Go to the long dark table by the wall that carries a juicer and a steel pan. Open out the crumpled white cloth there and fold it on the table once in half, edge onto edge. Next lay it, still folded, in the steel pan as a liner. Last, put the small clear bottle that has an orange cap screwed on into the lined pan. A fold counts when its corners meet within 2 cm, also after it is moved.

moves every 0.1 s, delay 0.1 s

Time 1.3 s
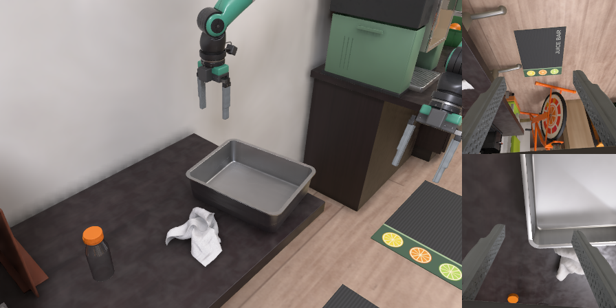C534 R488635500500600500574500433080e527531519 L604634429468588464574500433080e658546488

hold
R497501501501498502500 L502499497498501499500
R492503504502495506500 L504497491494503498500
R484504506503491511500 L506494484488505496500
R478505508504487515500 L507490478483508495500
R473504507505485518500 L507486474480510494500
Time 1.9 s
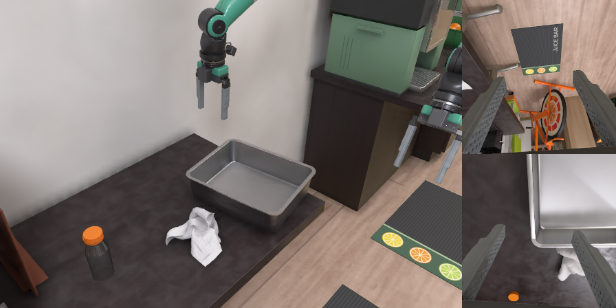C534 R485636501493600502577506437080e529533520 L605633426469586459572493431080e658546489

R470502505505483520500 L505483472479511494500
R469498502505482521500 L502480472479512494500
R468495499505482521500 L500478473478512494500
R469492496505482520500 L497476474478512494500
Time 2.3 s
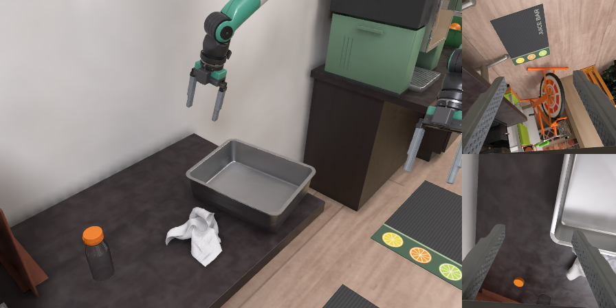C534 R476637503473596504584526452080e533536521 L606628418468577445562474426080e658546490

R469489493504482520500 L494474474478512495500
R471486490503481520500 L491472476479513495500
R472484488503481520500 L489471477479513495500
R473481485503481520500 L488470479479513495500
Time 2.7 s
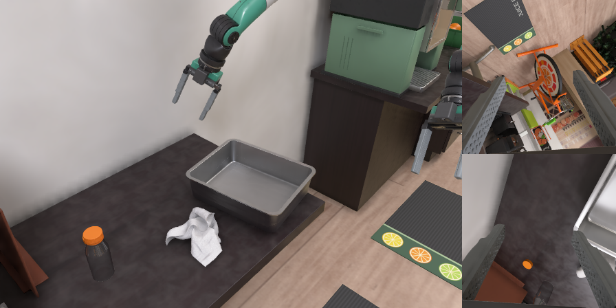C534 R467633501453588501584545470080e536538522 L604620410464565434550454427080e658546491

R475479482503481520500 L486469480479513496500
R476477479502480519500 L484467482480514496500
R479475477502480519500 L482466483480514496500
R481473475502480519500 L481466485480514495500
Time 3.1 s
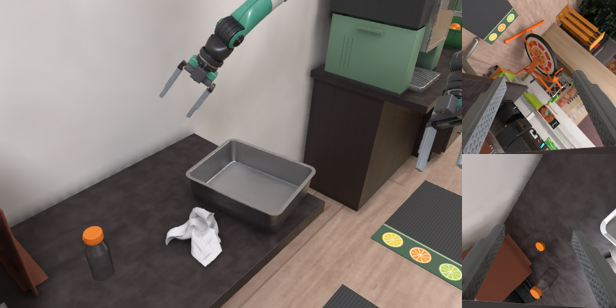C534 R459627496437577492577563489080e539539523 L600611404457552426537436433080e657546491

R484471473502480519500 L479466486480514495500
R487470471502479518500 L478466488480515496500
R490469470502479518500 L477465490480515496500
R492468469502479518500 L477466493480515496500
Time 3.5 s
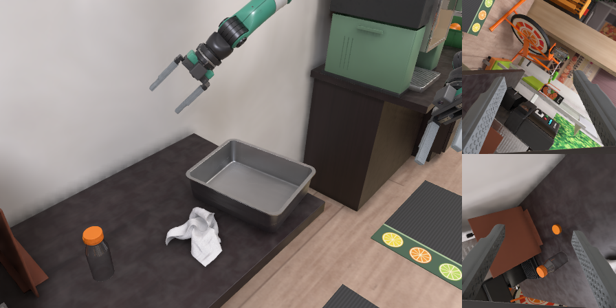C534 R454618487426564478564577506080e542541525 L593600400447538424524421444080e656546490

R495467468502479518500 L476466495480515495500
R498466467502479518500 L476466496480515495500
R500465466502479518500 L475466497481516495500
R504466466502478518500 L475467499481516494500
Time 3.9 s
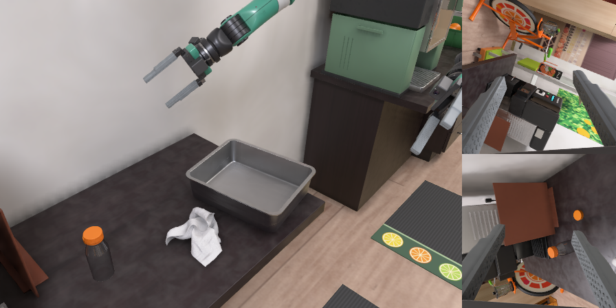C534 R452608477422550463546587520080e544542526 L586590398437525426512410459080e654547489

R507465466502478517500 L475468501481516494500
R510466466502478517500 L475470503481516493500
R513466466502478516500 L475470504481516494500
R516467466503478516500 L475472506481516493500
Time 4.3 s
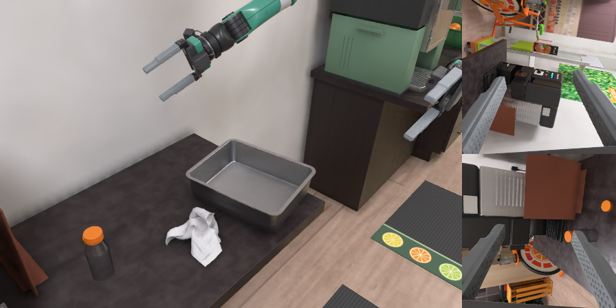C534 R454598467424537446523592531080e546543527 L578580398427516434500403477080e652547487

R518467467503478516500 L476473507482516493500
R521468468504478516500 L477475508481516492500
R523469469504478516500 L477476509482516492500
R525470471505478516500 L478478510482516491500
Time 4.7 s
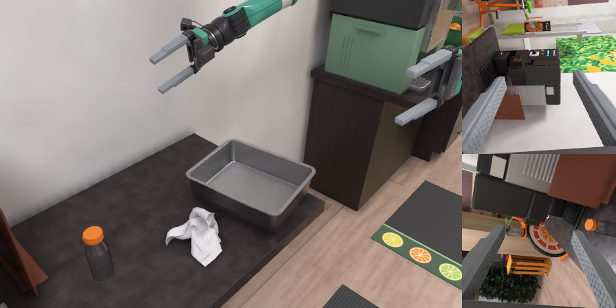C534 R460588457433527430499593537080e548544528 L571572400417510445490401497080e651548485

R527471472505477516500 L479480511482516491500
R529472473505477516500 L480482512482516491500
R530474475505477515500 L481484512482517490500
R532476477506478515500 L482485513482517489500
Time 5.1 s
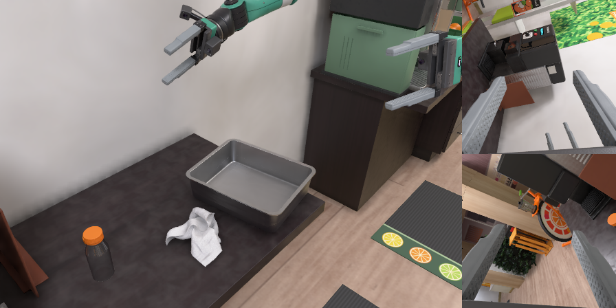C534 R468579448447521418475589539080e549544529 L564566404410508458482403519080e649548482

R533478479507478515500 L483486513482516489500
R534479480508478515500 L484488514482516488500
R534481482508478515500 L485489514482516488500
R534482485508479515500 L487491514482516487500
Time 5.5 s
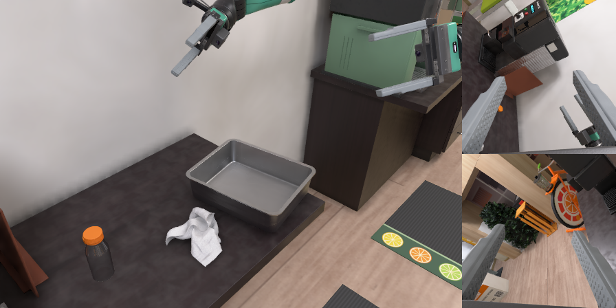C534 R478572441464521409452580537080e550545529 L559562408405513472476412540080e647549478

R534484487509479515500 L489493513483516487500
R535485490510479515500 L490494513483516486500
R534486492511479515500 L491494513483516486500
R533487494511480515500 L492495513483515485500
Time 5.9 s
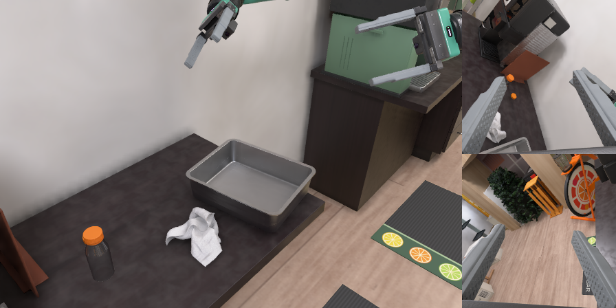C534 R489567437482526405433567531080e550545529 L555559412404522485473425560080e644549474

R532488497511480515500 L494495513483515485500
R531488499512481515500 L495496513483515485500
R530488502512481515500 L496496512483515485500
R529488504513482516500 L497495513483514484500
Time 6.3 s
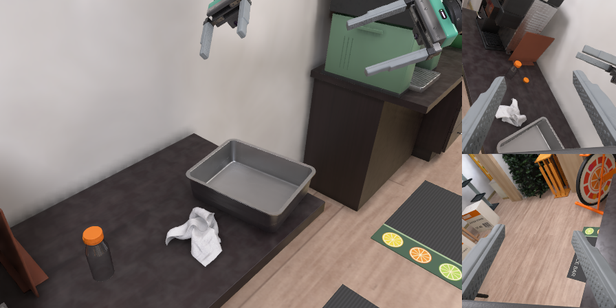C534 R498563436496536407417551523080e550545528 L553558416407536495473442577080e641548469

R529488506513482516500 L498494513483514484500
R528487508514483516500 L499493514483514484500
R527486510514484516500 L500492514483514484500
R526485512515484516500 L500491516483514484500
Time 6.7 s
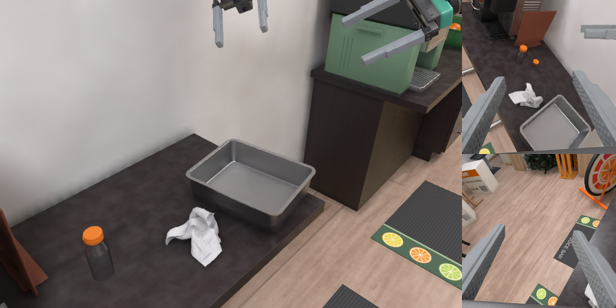C534 R507559438506549413407534513080e550544526 L553556420414550500478462590080e638548464

R526483514515484516500 L501489519482514484500
R527481516515485516500 L501487522482514484500
R527479518515485517500 L501484525482514484500
R526478519514487516500 L501483527484513486500
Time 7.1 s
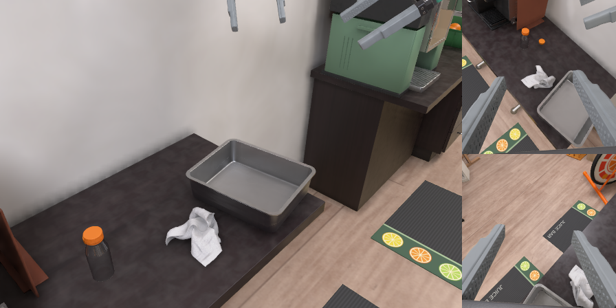C534 R516554442509563423401516501080e549543523 L553553426424565501487483598080e632547461

R524479518512488515500 L501484526486511488500
R518484514508491510500 L502488521490508492500
R512490508505494506500
L501496506498503498500
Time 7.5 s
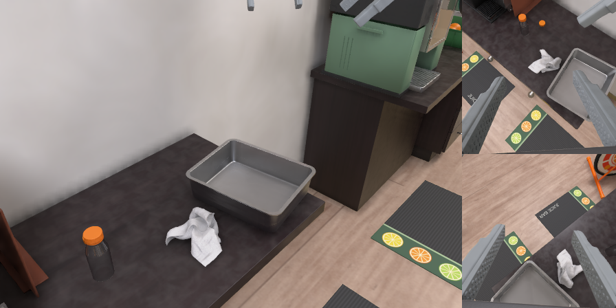C534 R522549447508573432400502491080e549542520 L553548433432573499496498600080e627545460

hold
hold
R500500500
hold
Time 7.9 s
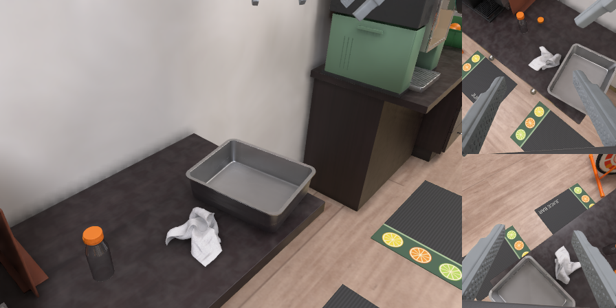C534 R523547448508574434401500488080e548542519 L553547435433574499499500600080e626545459

B504498497
B515494489
L499500500 B531489479
B545484469
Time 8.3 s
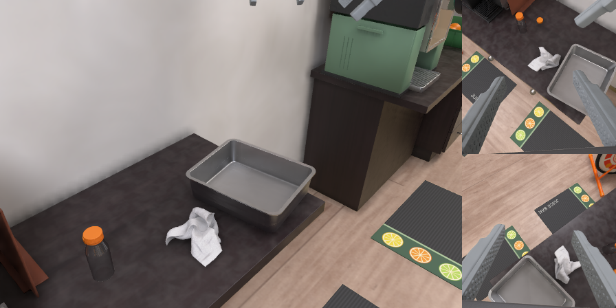C534 R519548448507574433400500490080e543542518 L549547434433574501501500600080e620545456

B553480463
B555478461
B553479463
B545483469
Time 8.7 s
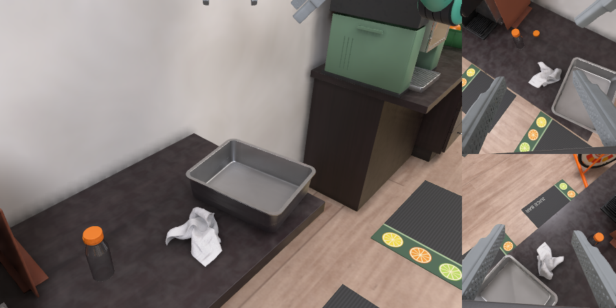C534 R493547447500574433400500500080e524542515 L521547431433574507511500599080e593545445

B532491477
B515498488
hold
hold
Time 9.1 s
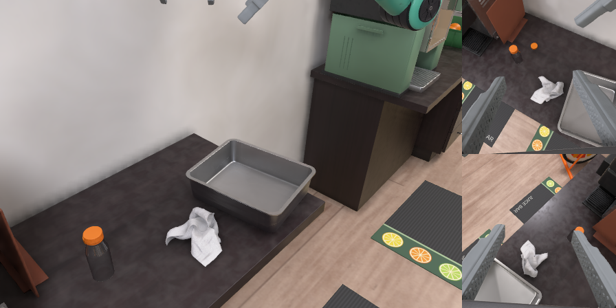C534 R479547447496574433400500506080e517542514 L506547429434574511517500599080e583545441

hold
hold
hold
hold
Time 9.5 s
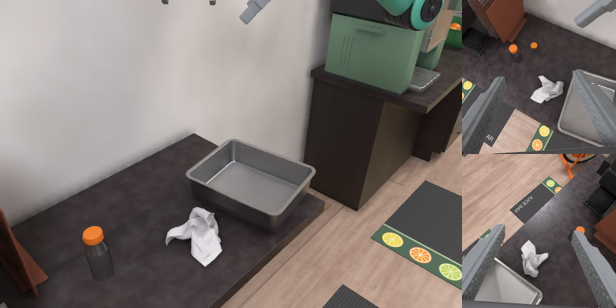C534 R480547448496574433400500506080e517542514 L507547429434574511516500599080e583545441

R500502500 L500502500
R500506500e500506500 L500506500e500506500
R500512500e500512500 L500512500e500512500
R500519500e499519499 L500519500e499519499
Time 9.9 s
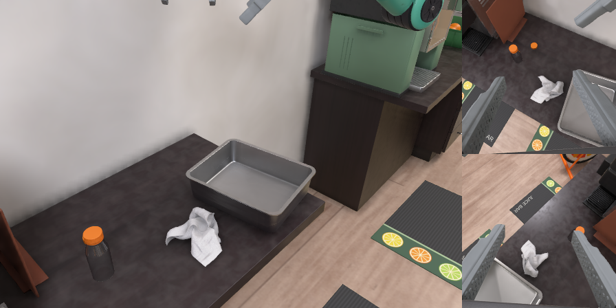C534 R480548448496574433400500506080e517543514 L507548429434574511516500599080e583546441

R500525500e500525500 L500525500e500525500
R500531500e502529501 L500531500e502529501
R500535500e503531502 L500535500e504531502
R500534500e502531502 L500534500e503531502
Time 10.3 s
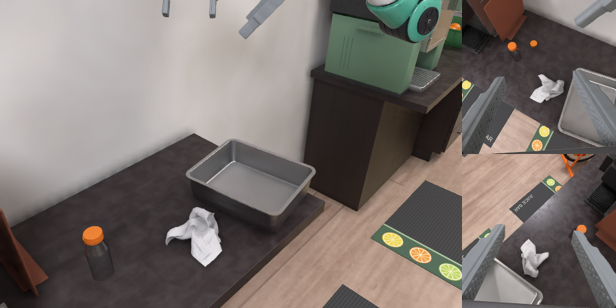C534 R480556448496574433400500506080e518551514 L507556429434574511516500599080e584554441

R500532500e501530501 L500532500e502530501
R500530500e500529500 L500530500e501530500
R500529500e500529500 L500530500e500530500
R500530500e500530500 L500530500e500530500
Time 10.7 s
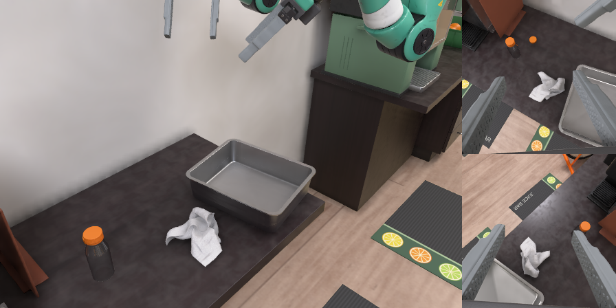C534 R480566448496574433400500506080e518561514 L507566429434574511516500599080e584564442

R500529500e499530500 L500529500e499530500
R500529500e500530500 L500529500e500530500
R500528500e499529500 L500528500e499529499
R500529500e500529500 L500529500e500529500
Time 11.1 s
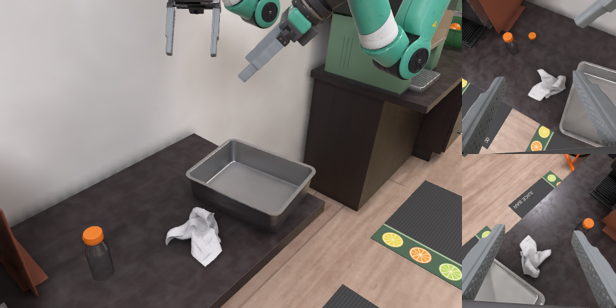C534 R480575448496574433400500506080e518570514 L507575429434574511516500599080e584573442

R500529500e500529500 L500529500e500529500
R500530500e500529500 L500530500e500529500
R500529500e500529500 L500529500e500529500
R500528500e499529500 L500528500e499529500
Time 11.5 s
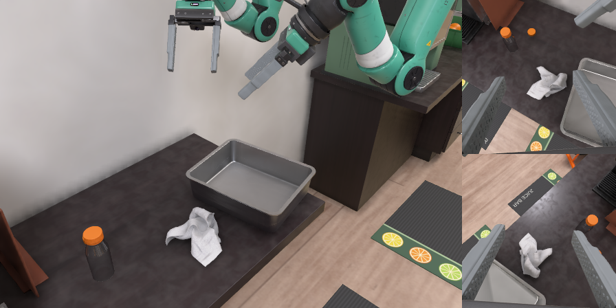C534 R480584448496574433400500506080e518579514 L507584429434574511516500599080e584582442

R500528500e499529500 L500528500e499529500
R500529500e500529500 L500529500e500529500
R500528500e500529500 L500529500e500529500
R500528500e500529500 L500528500e500529500
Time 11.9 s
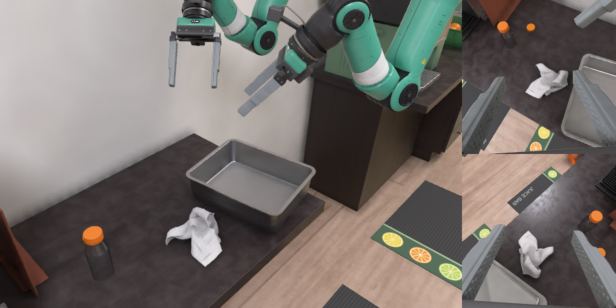C534 R480593448496574433400500506080e518588514 L507593429434574511516500599080e584591442

R500526500e498528499 L500526500e498528499
R500521500e496526497 L500521500e495526497
R500515500e497519498 L500515500e496519498
hold
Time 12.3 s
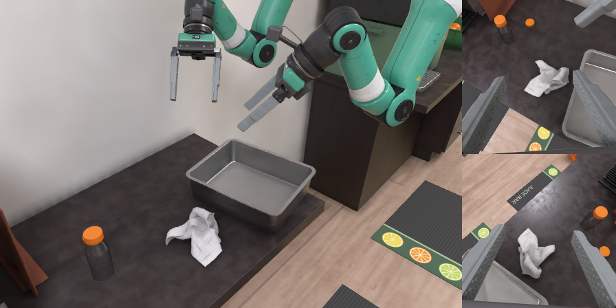C534 R480601448496574433400500506080e517596514 L507601429434574511516500599080e583599441

hold
hold
hold
R500502500
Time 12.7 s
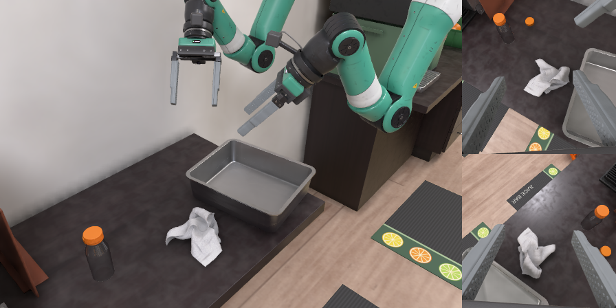C534 R480602448496574433400500506080e517597514 L507602429434574511516500599080e583600441

R500504500e500504500 L500504500e500504500
R500509500e500509500 L500509500e500509500
R500516500e500516500 L500516500e500516500
R500522500e500522500 L500522500e500522500
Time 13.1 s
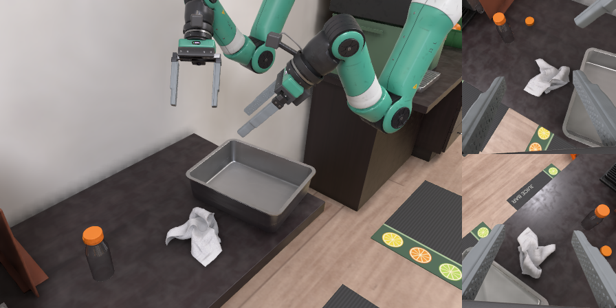C534 R480604448496574433400500506080e517599514 L507604429434574511516500599080e583602441

R500529500e501527501 L500529500e502527501
R500534500e503530502 L500534500e504530502
R500534500e503531502 L500534500e504531502
R500533500e502530502 L500533500e503530502
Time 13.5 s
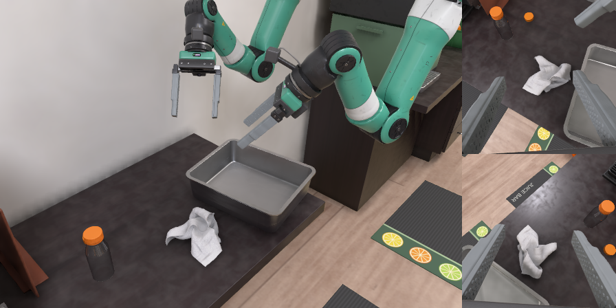C534 R480612448496574433400500506080e518607514 L507612429434574511516500599080e584610441

R500529500e500529500 L500530500e501529500
R500529500e500529500 L500529500e500529500
R500529500e500529500 L500529500e500529500
R500528500e500529500 L500528500e500529500
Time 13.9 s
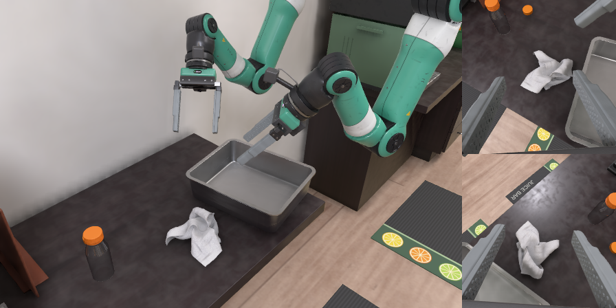C534 R480622448496574433400500506080e518616514 L507622429434574511516500599080e584619442

R500529500e500529500 L500529500e500529500
R500528500e500529500 L500529500e500529500
R500529500e500529500 L500529500e500529500
R500528500e500529500 L500528500e500529500
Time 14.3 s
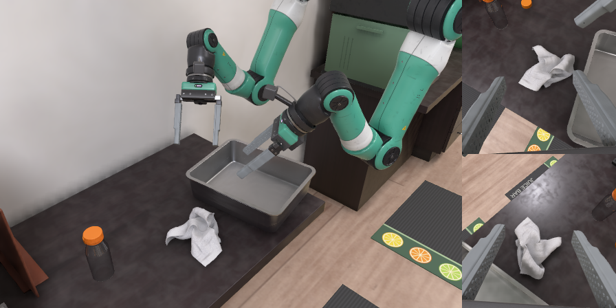C534 R480631448496574433400500506080e518625514 L507631429434574511516500599080e584628442

R500529500e500529500 L500529500e500529500
R500529500e500529500 L500529500e500529500
R500529500e500529500 L500529500e500529500
R500529500e500529500 L500529500e500529500
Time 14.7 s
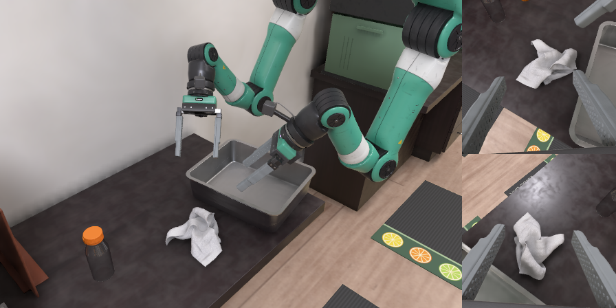C534 R480640448496574433400500506080e518634514 L507640429434574511516500599080e584637442

R500529500e500529500 L500529500e500529500
R500528500e499529500 L500528500e499529500
R500528500e499529500 L500528500e499529500
R500528500e499529499 L500528500e499529499
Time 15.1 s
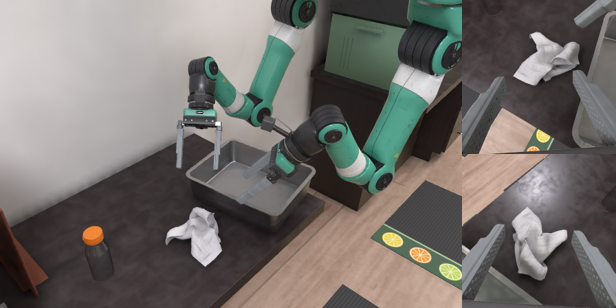C534 R480647448496574433400500506080e518641514 L507647429434574511516500599080e584644442

R500525500e498528498 L500525500e497528498
R500520500e496525498 L500520500e496525498
R500513500e497517498 L500513500e496517498
hold
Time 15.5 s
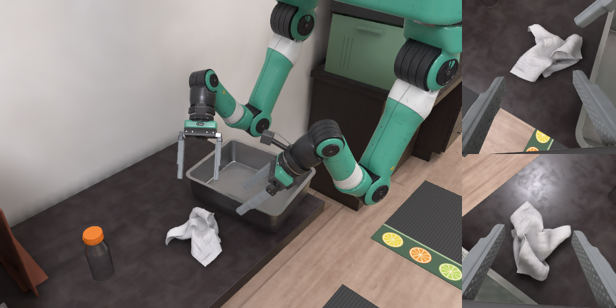C534 R480656448496574433400500506080e517651514 L507656429434574511516500599080e583654441

hold
R500502500
hold
hold
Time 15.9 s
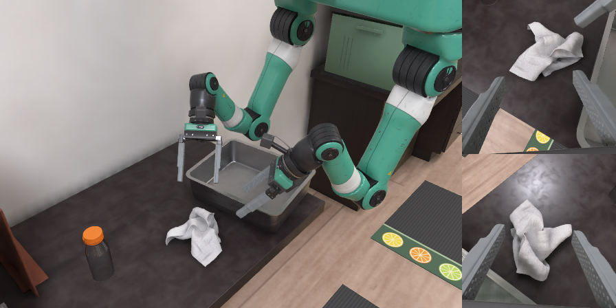C534 R480657448496574433400500506080e517652514 L507657429434574511516500599080e583655441

hold
R497505497501500500500 L496506498500504499495
R492511493502500500493 L491511496499508498484
R486518488504500500500 L484519493498514496500
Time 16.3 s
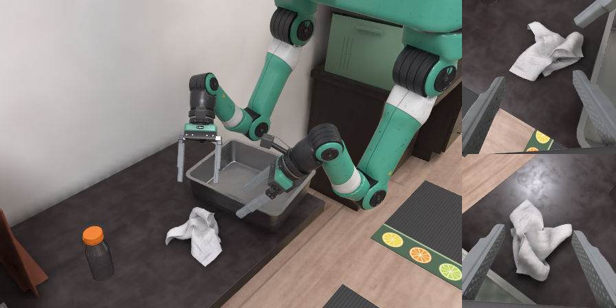C534 R479658447496575434400500506080e517651513 L507658429434575512518500598080e582654440

R482524484506500500489 L479525490498519495478
R479527482506500500500 L477529488497522494500
R478529481506500500496 L476531488497524494490
R478529481505501500500 L476531488496524493500
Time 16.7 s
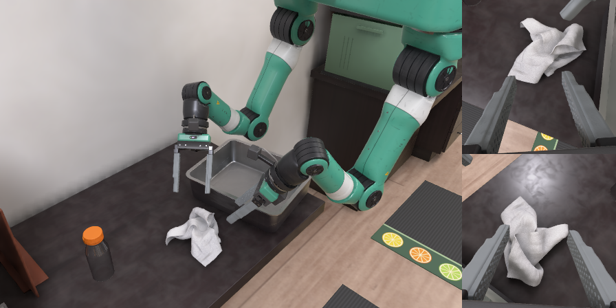C534 R475664443496578437400500506069e515650511 L501664427441578521534500594054e578652437

R478529481504502500496 L476530489496524493491
R479527482 L477529489495524493500
R480527482501503500496 L478528489495524493492
R481526483501503500500 L479528489494524493500
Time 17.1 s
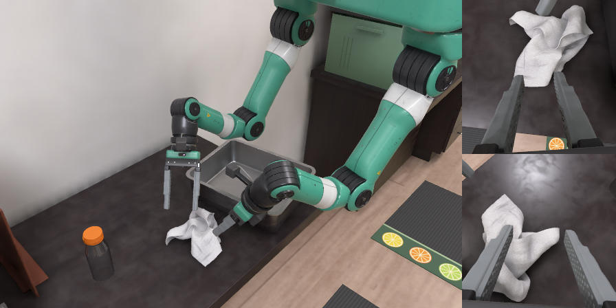C534 R467673437496581441400500507057e512647507 L493674423455583533559500580029e566645430

R481525484500504500500 L479527490494523494495
R483521486 L482524491494520495500
R486517489 L486519493495516496500
R492511493 L492513495497511497500
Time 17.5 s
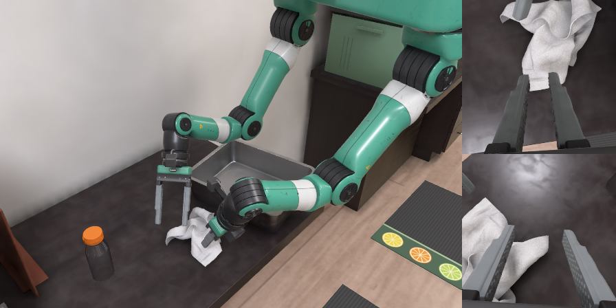C534 R462681432495581441401501510057e509645505 L486682420469588537577500564022e556635425

R496506496500501501497
R499503498500501501497 L499503499
R500501500
hold
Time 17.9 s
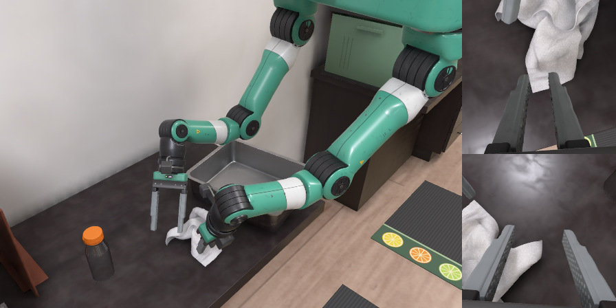C534 R460683430494581441401500511056e509645504 L485685419474589537581500558022e553632424

hold
hold
hold
R499508499 L500507500
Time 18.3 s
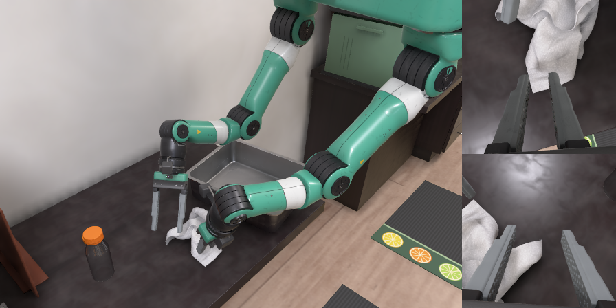C534 R460683431493581441401500511054e509645504 L485685419474589537581500558022e553632424

R499516498 L499515500
R499526497 L500525500500499500500
R499531497500500499500 L500530500
R499528497 L500527500
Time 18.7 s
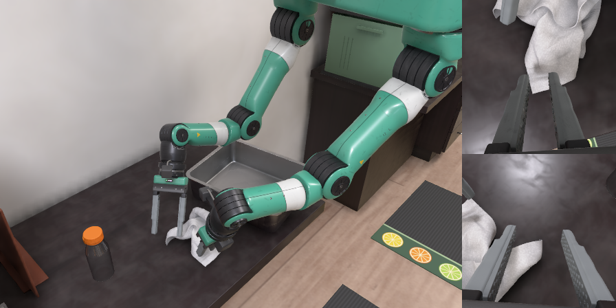C534 R460688430493581441401500511054e510645504 L485689419474589537581500558022e554632424

R500521498 L500521500
hold
R500505500
hold
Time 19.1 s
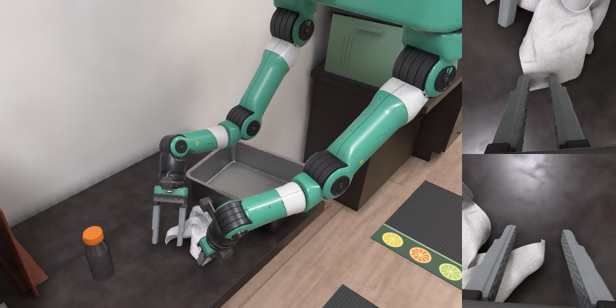C534 R460694429494581441401501511054e509645504 L485695419473589537581500559022e553632424

R500501500500500500497 L500502500500500500497
hold
R500500500500500500497
L501502500500500500497
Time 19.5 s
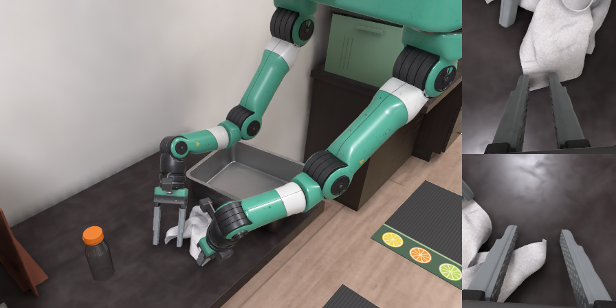C534 R460695429494581441401501511048e510645504 L485695419473589537581500559019e553632424

R500500500500500500497
R500500500 L501502500499500499497
R500500500500500500497
L501502501500500499497
